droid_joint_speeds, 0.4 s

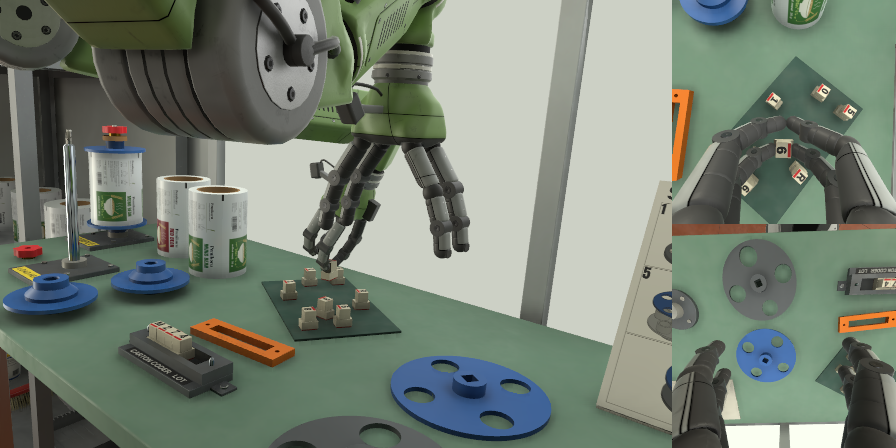R joints -14 -53 94 75 112 158 36, 367 -127 213, 0 0 -100, 0 100 0, 126, tips 18 -74 147, 18 74 147, -18 74 147, -18 -74 147. L joints -18 18 51 17 118 118 -15, 568 138 90, -4 42 -91, 99 12 1, 0, tips 18 9 143, 18 -6 142, -18 -15 146, -18 14 146. Torso joints 781. Base. Camera -105 -446 335, 75 63 -21, 65 -76 5

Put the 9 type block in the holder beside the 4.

[0.00, 0.00, 0.00, 0.00, 0.00, 0.00, 0.00, 0.00, 0.000, 0.000, 0.000, 0.000, 0.000, 0.000, 0.000, 0.000, 0.000, 0.000, 0.000, 0.000, 0.06, -0.23, 0.32, 0.01, -0.20, 0.90, 0.70, 1.00, 0.000, 0.000, 0.000, 0.000, 0.000, 0.000, 0.000, 0.000, 0.000, 0.000, 0.000, 0.000, 0.000, 0.000, 0.000, 0.000]
